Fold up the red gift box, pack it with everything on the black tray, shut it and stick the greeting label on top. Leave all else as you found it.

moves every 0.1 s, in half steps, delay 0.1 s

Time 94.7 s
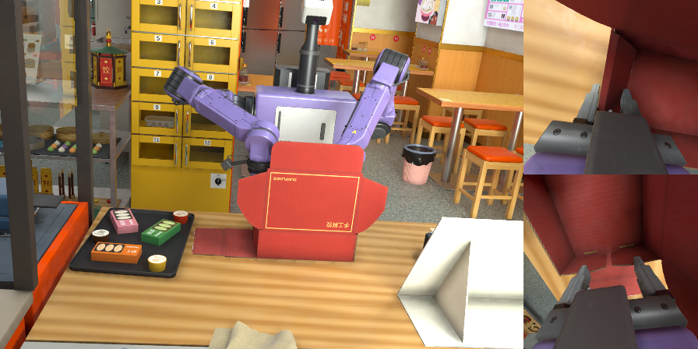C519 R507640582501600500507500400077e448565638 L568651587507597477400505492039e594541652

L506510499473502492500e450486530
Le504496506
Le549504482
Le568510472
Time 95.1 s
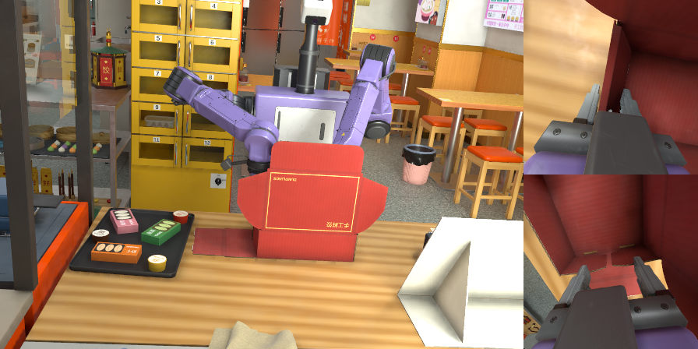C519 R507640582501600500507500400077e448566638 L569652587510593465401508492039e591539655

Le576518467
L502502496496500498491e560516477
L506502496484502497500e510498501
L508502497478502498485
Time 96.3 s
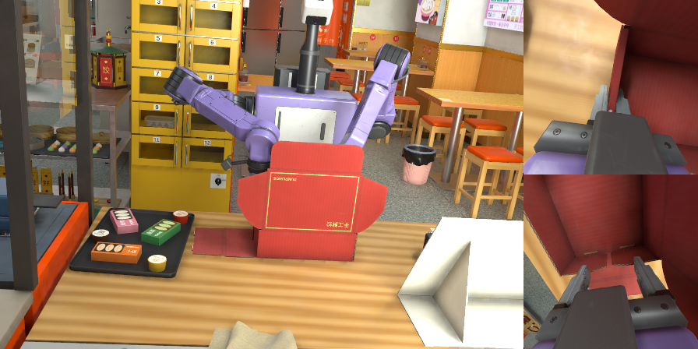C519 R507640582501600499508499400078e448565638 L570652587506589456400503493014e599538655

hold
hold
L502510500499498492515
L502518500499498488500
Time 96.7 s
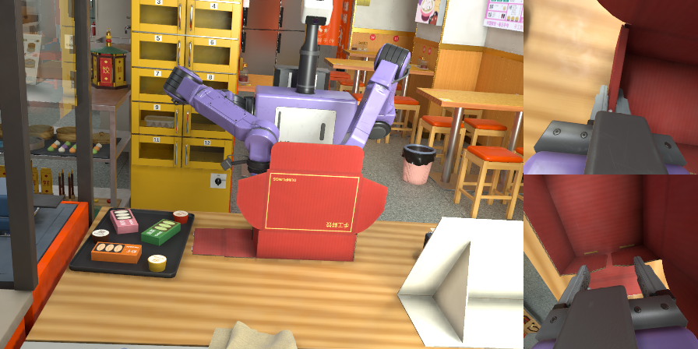C519 R507640582500600499508499400078e448565638 L570652587507589456400504493019e598538655

L502524500499496488496
L502522500499498492500
L500520500
L502526502
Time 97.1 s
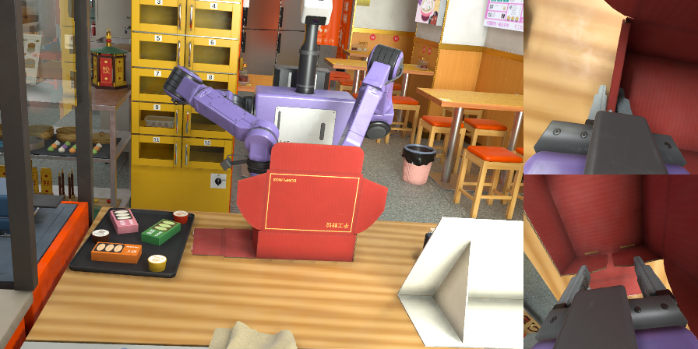C519 R507640582500600499508499400078e448565638 L570654587511589455401508491018e593540654

L502528502502500496497
L502530502
hold
hold
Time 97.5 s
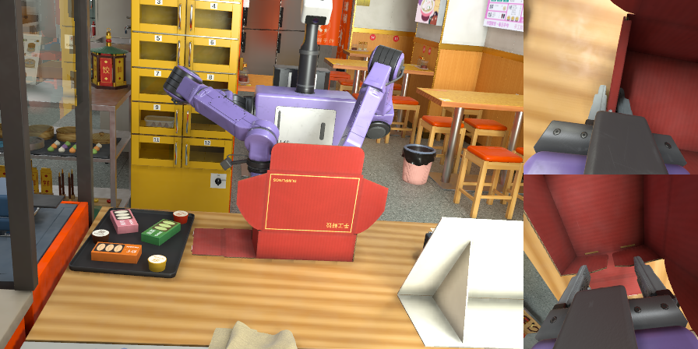C519 R507640582500600499508499400078e448565638 L570655587511589457401508491017e594540653

hold
hold
L502512498
L500502498496500494503e482498506
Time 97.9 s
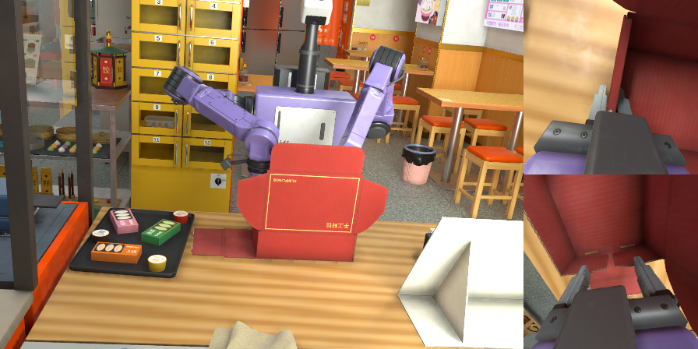C519 R507640582500600499508499400078e448565638 L570655587511590457401508491017e595540653

R500506496 L500496498e485496507
R500508496 L498494498496500496500e485494507
R500512498 L498492498e485494509
L498492498e489494509
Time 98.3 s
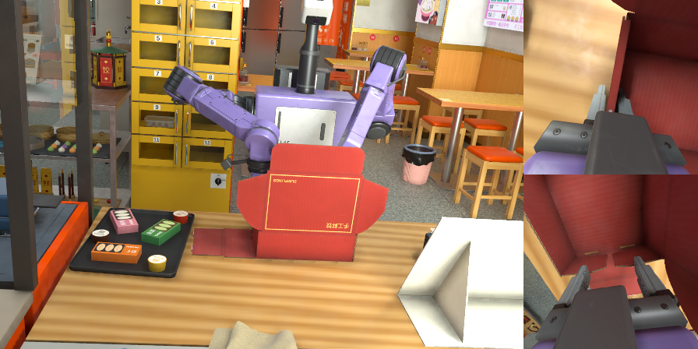C519 R507640582500600499508499400078e448565638 L570654587512589457401509491020e595540653

L500490496
L500492496
L500494498
L498498498
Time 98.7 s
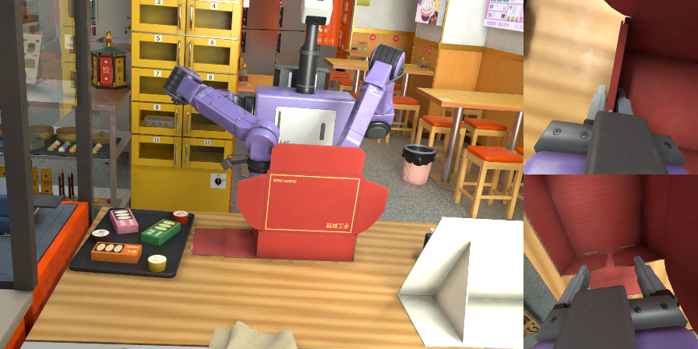C519 R507640582500600499508499400078e448565638 L570653587512589456401510491020e595539654

hold
L500502498500500500491
hold
R498514498 L500502498
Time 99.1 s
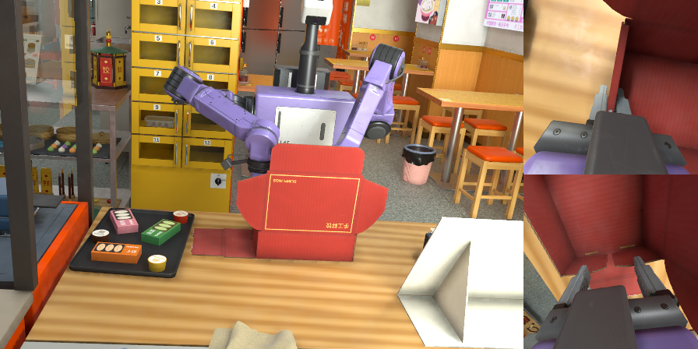C519 R507640582500600499508499400078e448565638 L570652587511589455401509492015e595539655

hold
L500502498502498496495
hold
L502504498
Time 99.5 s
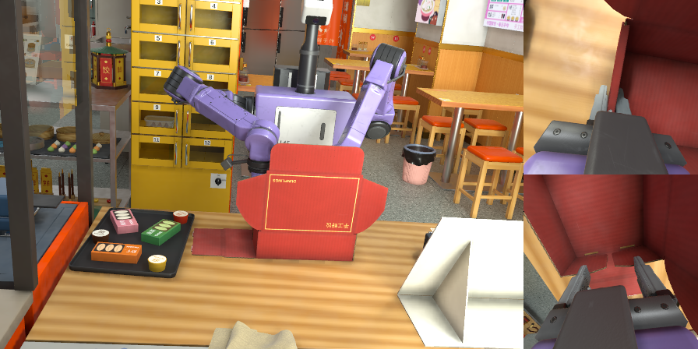C519 R507640582500600499508499400078e448565638 L570652587511589455401508491015e595539655

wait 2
L502510498502500496514
L502516498
L502522498
L500522496500498496486
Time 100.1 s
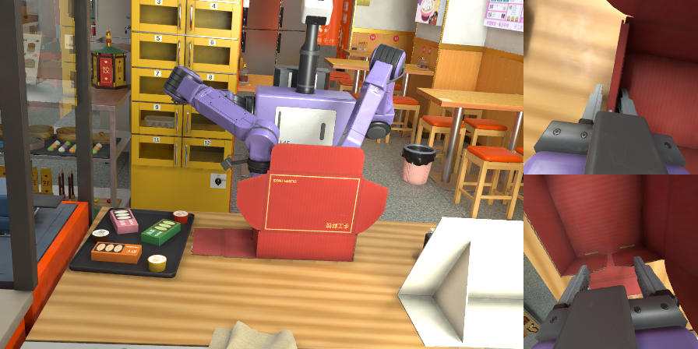C519 R507640582501600499508499400078e448565638 L570654587511589456401509492029e594540654

L502522498
L502524498
L500528498
L500528498
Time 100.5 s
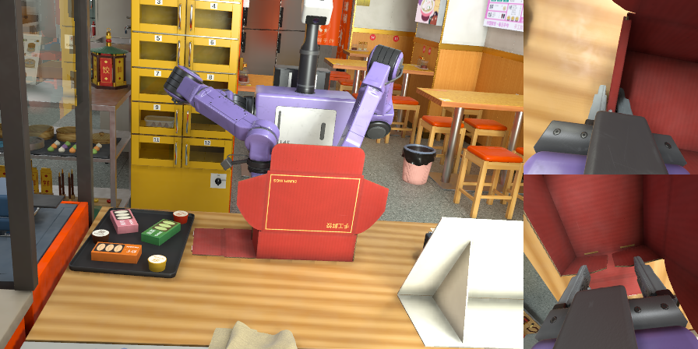C519 R507640582500600499508499400078e448565638 L570655587511589456401508491018e593540654

L500528498
hold
hold
hold
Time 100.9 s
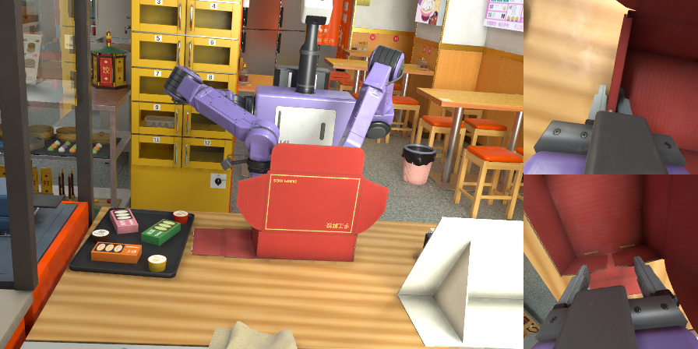C519 R507640582500600499508499400078e448565638 L570655587511589457401508491017e594540653

L502524496497500494491
hold
hold
L502524496497500490500
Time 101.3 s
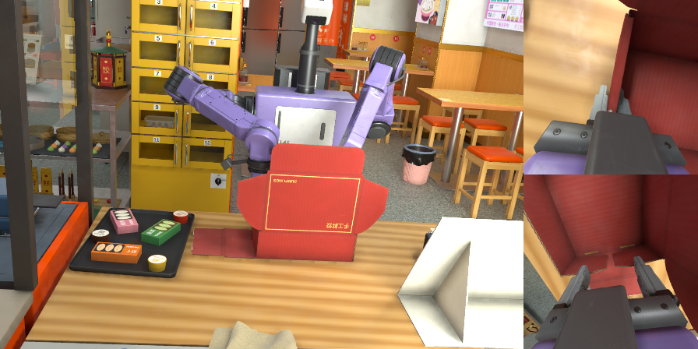C519 R507640582500600499508499400078e448565638 L570655587510590457401506491015e595540653

L502522496
hold
L502522496497500488504
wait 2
L500522496497500490500
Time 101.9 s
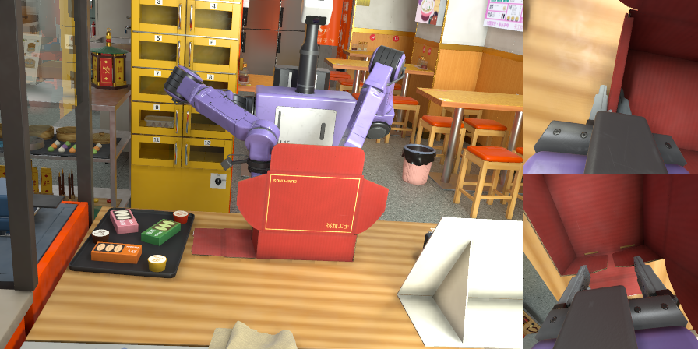C519 R507640582500600499508499400078e448565638 L570655587510590457401507491016e595540653

hold
hold
hold
hold
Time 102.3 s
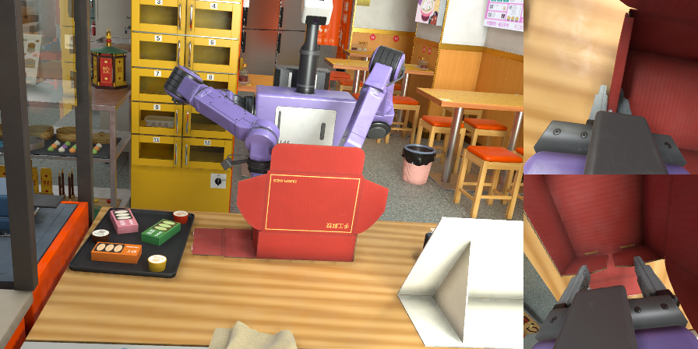C519 R507640582500600499508499400078e448565638 L570655587510590457401507491016e595540653

hold
L502522496497500490490
L502524496497500492500
hold
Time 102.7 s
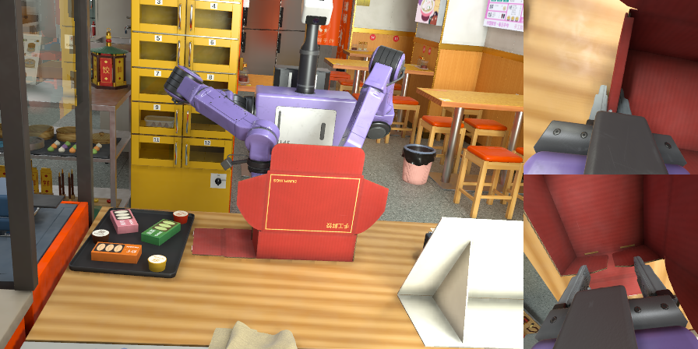C519 R507640582500600499508499400078e448565638 L570655587510590457401506491015e595540653

L502526496497500490515
hold
hold
L500524496495500492485
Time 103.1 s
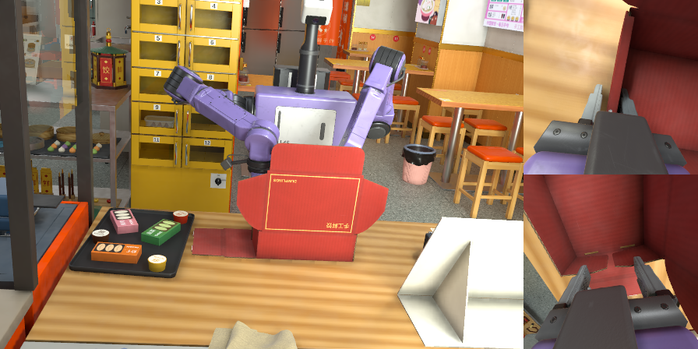C519 R507640582501600499508499400077e448565638 L571656588511590458401508491030e595541652

L499524494
hold
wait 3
L499512494e468502505
L499500494494500497513
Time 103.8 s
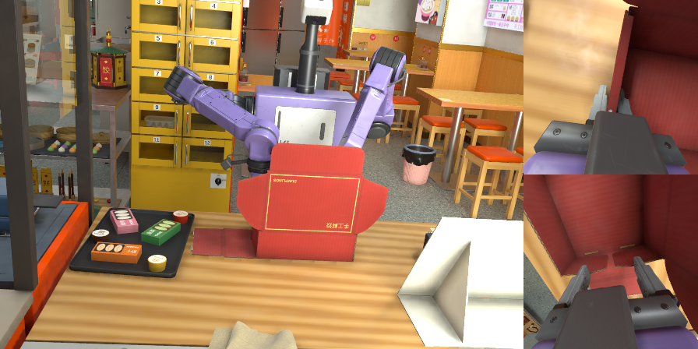C519 R507640582501600499508499400077e448565638 L571656588511590458401508491017e596541652

L497494494
L497492494494500499500
L496490494494500503500
L496490494
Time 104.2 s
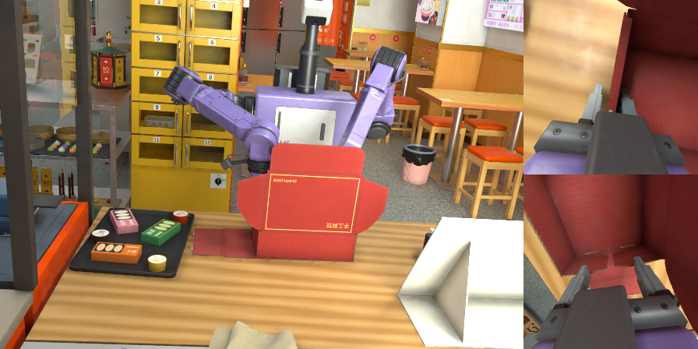C519 R507640582500600499508499400077e448565638 L570655588511590457401508491030e595540653

hold
L498498496
hold
hold
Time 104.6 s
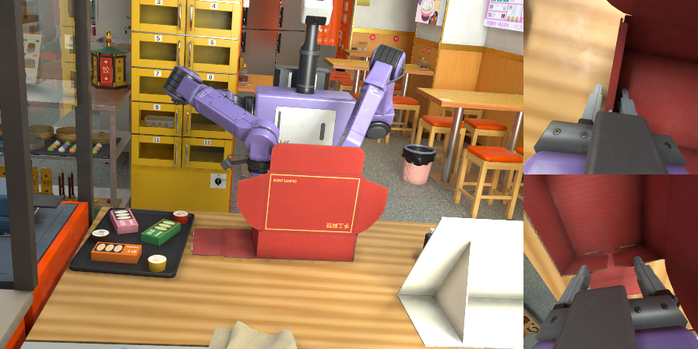C519 R507640582500600499508499400077e448565638 L570653587510589456401507491030e595539654

hold
hold
hold
L502504498
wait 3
R500484498 L502502498500500500482
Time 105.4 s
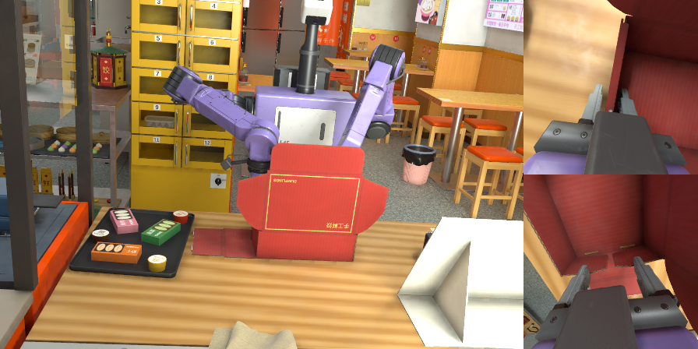C519 R507640582500600499508499400077e448565638 L570654587510589455401507491030e595539654

R500458498502504500500
R496454498502520500500 L502502498
R492468503500538500500 L504502500
R487488507500552500500e497484510 L512502501
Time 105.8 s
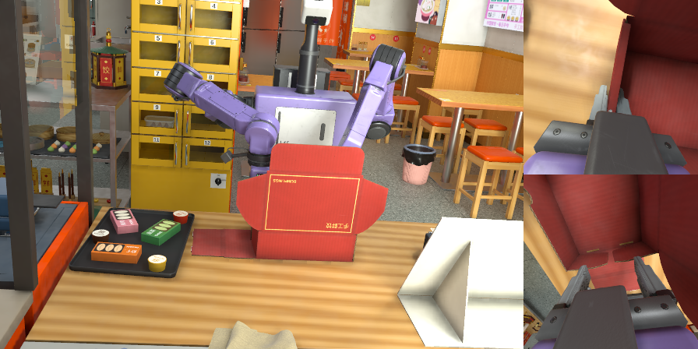C519 R506634582500600500498500400078e448561640 L570654587509589455401506491015e595539654

R486498505500556500500 L518502500500498498496
R486500503502558500500 L524502502
R486500505502558500500 L526500504
R486498505500558500500 L528500504
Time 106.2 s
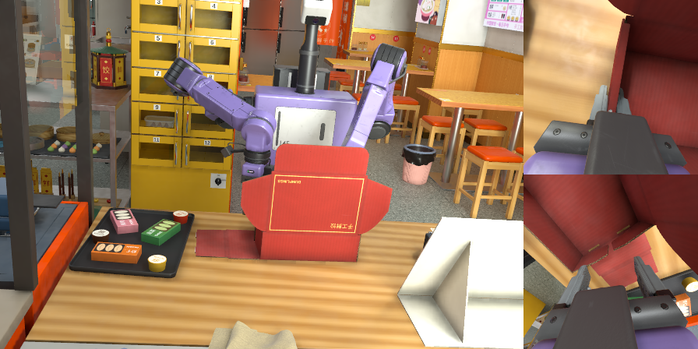C519 R504634582500600500465500406078e448559642 L573654587509589455401505491015e597538655

R484500505500558500500e497484512 L526502502
R480504504500558500500e495488510 L518502500
R474508502502558500460 L510502501502500496515
R466514501500558500460 L504500500
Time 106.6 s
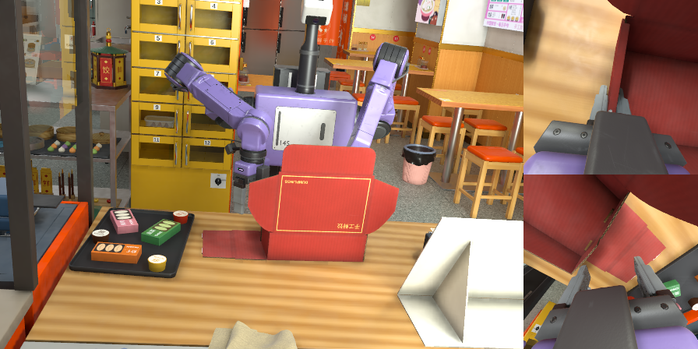C519 R501634583500600500435500424066e447556644 L577654587509589455401505491026e598538655

R456522498500558500460 L502496500
R437538495500556500462 L500490500
R421552489502556500500e473516508 L498480500502500500500
R406566486502558500500e466526507 L498456500516498503500
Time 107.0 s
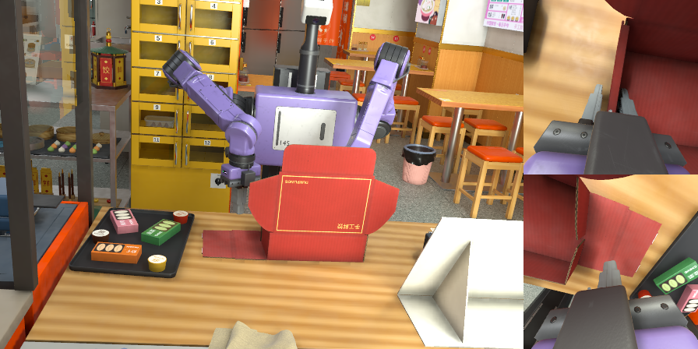C519 R491639582501600500413500450000e445556646 L577652588510589456401507491030e599537656

R398572483502558500500e466530505 L498430500535498507500
R394574483500558502500e468530505 L498410502549496512500
R400570484500554502500e472530502 L494408504555498513500
R429550490500538502500 L464430503549498512500
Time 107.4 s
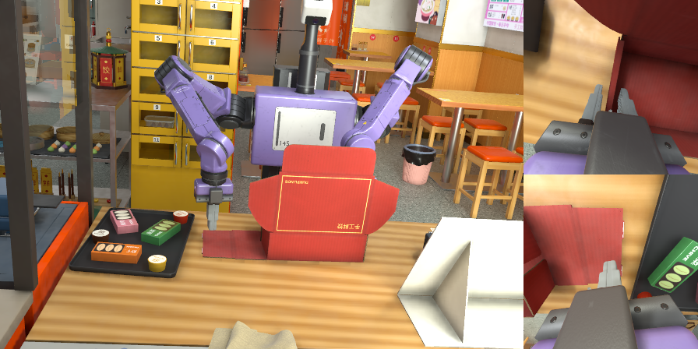C519 R474652579500600501402501482000e439561647 L577639588506597477401504490030e619541654

R461526495 L428462498539500509540
L399498495531500505540
L395524493522500504540e425546442
L421560495514500503524e441550449
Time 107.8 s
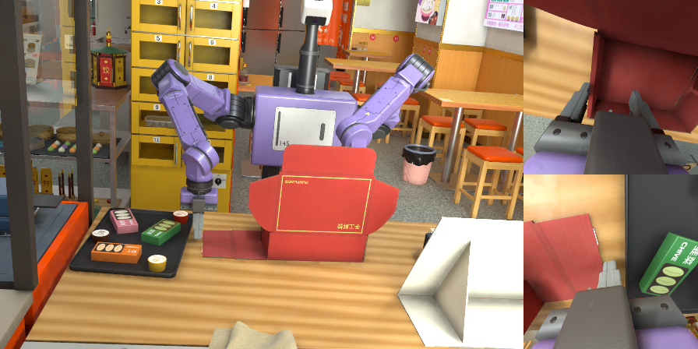C519 R469655579500600501400500491000e438563647 L563636587502600498400502490072e611547647

L458592498e462552455
L486612499e479552462
L500614500
L502594500
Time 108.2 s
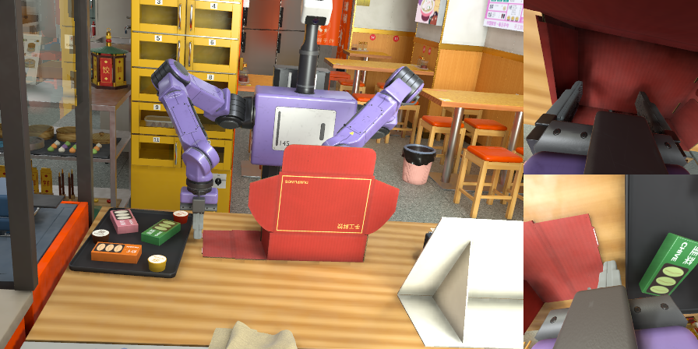C519 R469655579500600501400500491000e438562647 L557652587502600501400502490094e606556639

L502570500
L502538500
L504526502
R500504496500502500500
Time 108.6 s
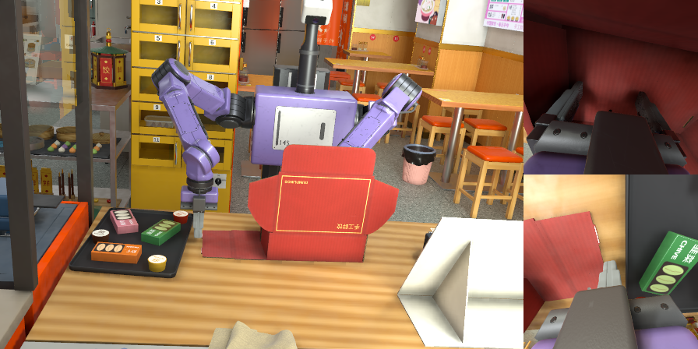C519 R469655579500600500400500490000e438562647 L557658586500600499400500490093e605559638

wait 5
R502502496
hold
hold
R501510490500498500500
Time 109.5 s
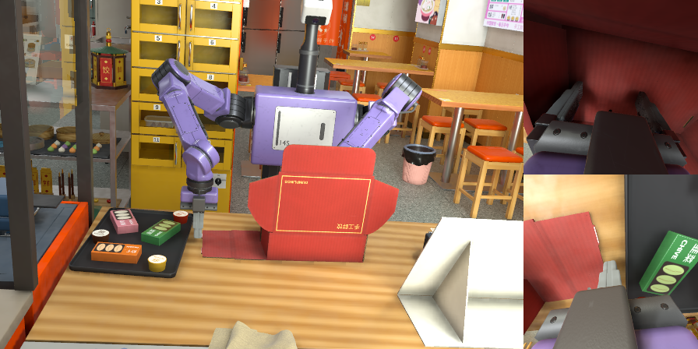C519 R469655579500600500400500491000e438562647 L557658586500600500400500490093e605559638

R503516484
R502522480500496500500
R502522480
R505518486
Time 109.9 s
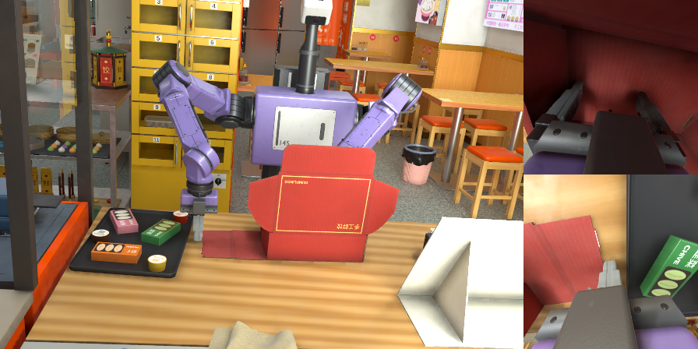C519 R469657577500600500401500490000e439564644 L557658586500600500400500490093e605559638

R507512491500498500500
R510508497
R512504499
R510500497
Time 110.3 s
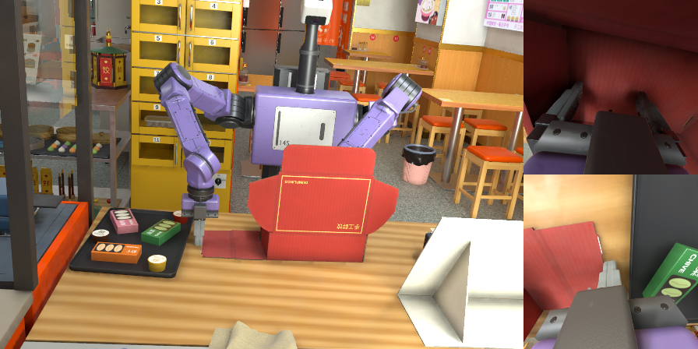C519 R471659576500600500401500489000e440565643 L557658586500600500400500490093e605559638

R508496497
R510486497
R510478499
R512470499502500500500
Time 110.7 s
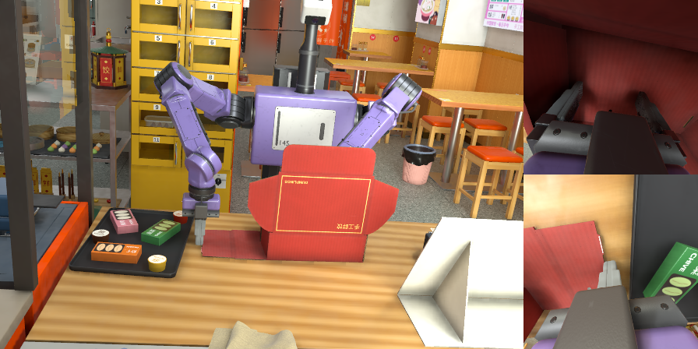C519 R471657576499600500401499489000e441563644 L557658586500600500400500490093e605559638

R514464499500500502500
R516460499501500508500e512478505
R518458498499500512500
R522462498499500510500
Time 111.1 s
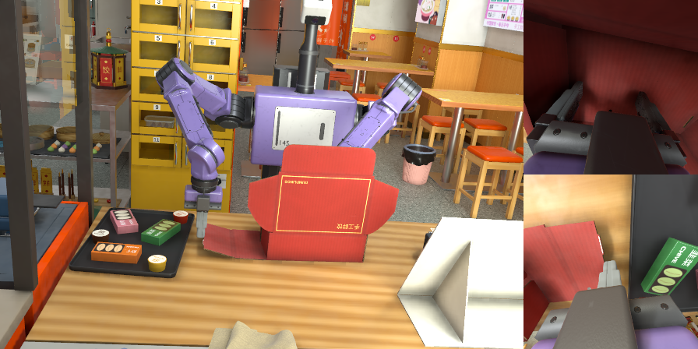C519 R472651576496600500401496489000e443560645 L557658586500600500400500491093e605559638

R528468500501500506500
R532474499500500500500
R538478501501500492500
R540482501503500484500
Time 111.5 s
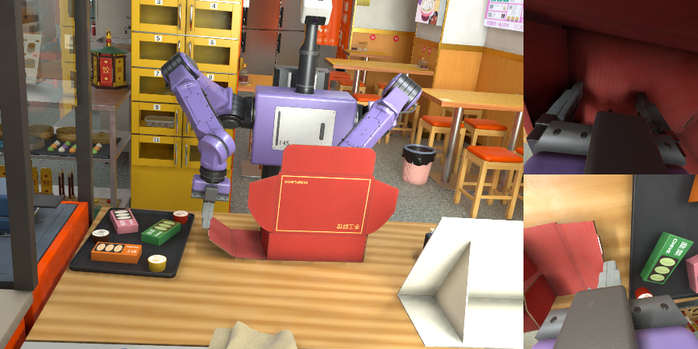C519 R475645577492600499401492489000e446556645 L557658586500600500400500491093e605559638

R542488500504500476500
R544496500503500470500
R546506502505500463500
R542516500505498459500
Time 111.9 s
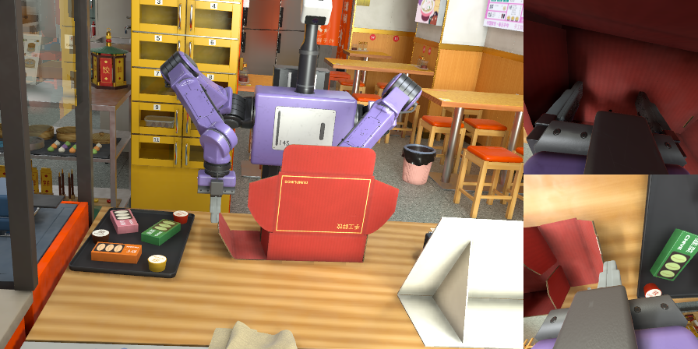C519 R482642577505600501401505490000e443558646 L557658586500600500400500491093e605559638

R536522501504498455500e454552502
R526526500505500459500e456552504
R518526498505500465500e464548503
R512526497504500472500
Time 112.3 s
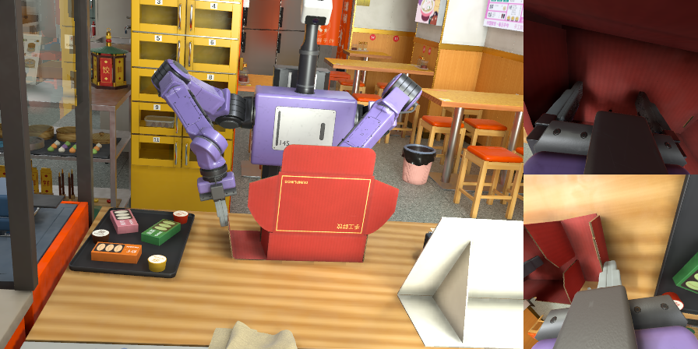C519 R487645578528596503405529489000e436566647 L557658586500600500400500491093e605559638

R512526497504500474500
R510534497503500470500
R508540497505500463500
R504542498505500463500
